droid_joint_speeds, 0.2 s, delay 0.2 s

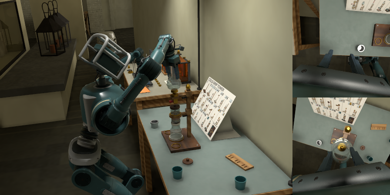R joints 140 11 -101 77 130 -92 34, 420 8 411, 19 9 -98, 52 -86 2, 53. L joints 133 91 -97 121 102 -108 23, 332 403 269, 25 -3 -97, -16 -99 -1, 52. Torso joints 251. Base. Camera 49 -1575 897, 12 93 -35, 99 -16 -7

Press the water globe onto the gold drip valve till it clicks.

[-0.10, 0.05, -0.02, 0.13, -0.03, 0.09, 0.05, 0.61, 0.00, -0.01, 0.00, -0.01, 0.00, 0.00, 0.00, 0.53, 0.000, 0.000, 0.000, 0.00]
